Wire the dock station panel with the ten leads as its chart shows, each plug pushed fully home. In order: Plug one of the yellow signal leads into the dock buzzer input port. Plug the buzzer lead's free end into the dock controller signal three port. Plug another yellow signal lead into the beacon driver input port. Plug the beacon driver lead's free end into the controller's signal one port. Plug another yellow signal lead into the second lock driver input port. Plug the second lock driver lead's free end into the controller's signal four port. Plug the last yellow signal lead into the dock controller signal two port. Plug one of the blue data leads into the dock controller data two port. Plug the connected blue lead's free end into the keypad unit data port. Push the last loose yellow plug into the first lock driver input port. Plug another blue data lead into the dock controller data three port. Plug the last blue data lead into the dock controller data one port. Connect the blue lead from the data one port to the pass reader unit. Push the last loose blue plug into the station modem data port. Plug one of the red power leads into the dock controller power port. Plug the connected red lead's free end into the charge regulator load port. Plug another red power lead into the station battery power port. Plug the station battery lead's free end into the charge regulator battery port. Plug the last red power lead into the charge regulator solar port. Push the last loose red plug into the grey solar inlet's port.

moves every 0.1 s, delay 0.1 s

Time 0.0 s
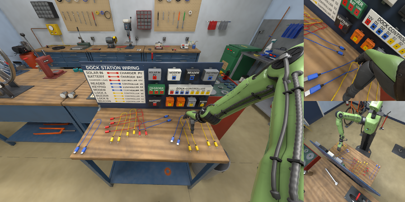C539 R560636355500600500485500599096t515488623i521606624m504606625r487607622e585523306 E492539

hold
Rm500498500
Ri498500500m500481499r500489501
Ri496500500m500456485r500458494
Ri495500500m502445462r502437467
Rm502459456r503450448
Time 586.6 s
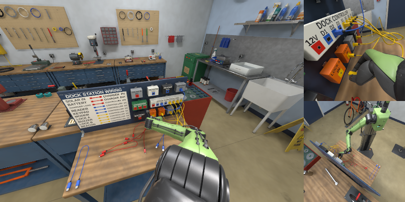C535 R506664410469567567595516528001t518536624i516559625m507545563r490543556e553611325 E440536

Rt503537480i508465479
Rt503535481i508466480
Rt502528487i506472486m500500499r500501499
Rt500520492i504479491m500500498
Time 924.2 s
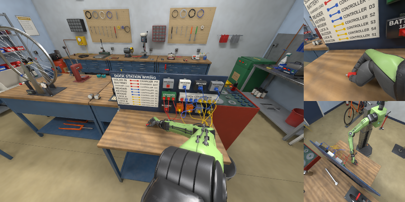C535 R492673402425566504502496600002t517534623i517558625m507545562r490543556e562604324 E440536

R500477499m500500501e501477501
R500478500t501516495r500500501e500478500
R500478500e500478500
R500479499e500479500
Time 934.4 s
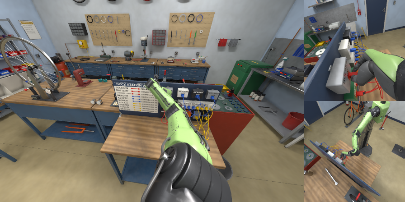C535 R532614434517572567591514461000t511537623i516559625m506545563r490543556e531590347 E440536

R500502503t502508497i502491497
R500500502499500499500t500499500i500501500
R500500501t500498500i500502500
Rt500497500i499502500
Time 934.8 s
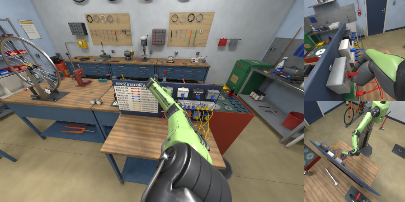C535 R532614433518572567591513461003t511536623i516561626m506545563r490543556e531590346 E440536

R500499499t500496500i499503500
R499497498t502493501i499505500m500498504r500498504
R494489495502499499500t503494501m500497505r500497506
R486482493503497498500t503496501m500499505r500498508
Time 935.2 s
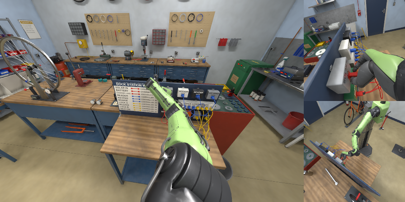C535 R532613433518572567591513461010t512530623i515565626m506544565r490542558e531589346 E440536

R473483490503492498500m500500503
R462489487504488499500i500499499m500500502r500500504
R457505488503485500500m500500502
R456521491501482500500t501496500i500503499m500500502
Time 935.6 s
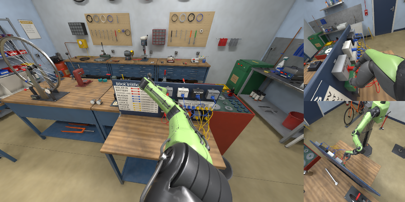C535 R518607428510568573596513475013t514527624i515567625m506543569r490540565e533591345 E440536

R457529491500480499500t501488500i500512500m500500502
R460529486499480499500t501482500i500518500m500500502
R467529475495485498500m500500502
R477527467491493498500m500501503
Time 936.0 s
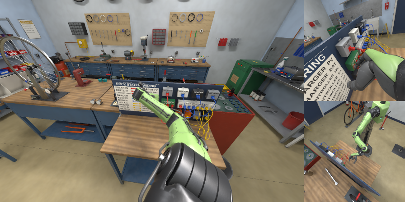C535 R500619422490569572599511503033t515514624i515581625m507543571r490540566e533600340 E440536

R487521469490499498500
R495512477491502498500
R499506488495502499500
R500502497498501500500
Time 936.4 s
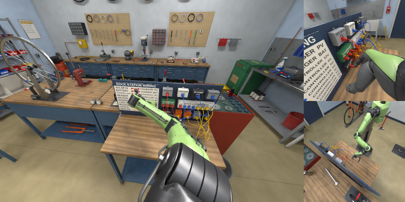C535 R496627410492578562600508503041t515509624i515585625m506544574r490540566e531607337 E440536

hold
hold
hold
hold
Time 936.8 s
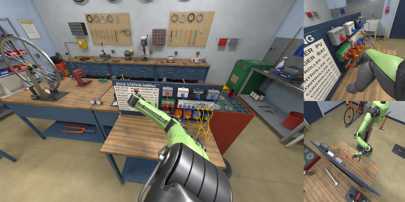C535 R495628410492578562600508503041t515509624i515585625m506544574r490540566e530607337 E440536

hold
hold
hold
hold
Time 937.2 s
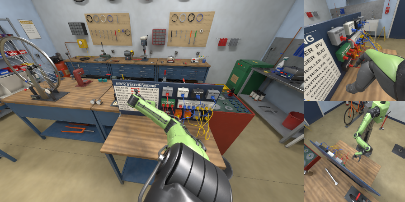C535 R495628410492578562600508503041t515509624i515585625m506544574r490540566e530607337 E440536

hold
hold
hold
hold
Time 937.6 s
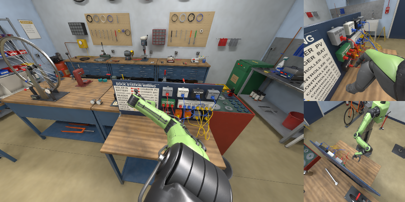C535 R495628410492578562600508503041t515509624i515585625m506544574r490540566e530607337 E440536

done
